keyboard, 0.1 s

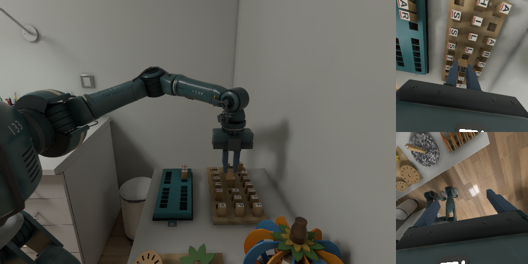R -208 142 -50, 0 100 0, -22 0 -97, 110. L 101 347 593, 1 100 -1, 100 -1 3, 19. Base. Camera 432, 0 36 93, 100 -1 0

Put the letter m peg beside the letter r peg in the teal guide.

L> a16 r1 w5 x9
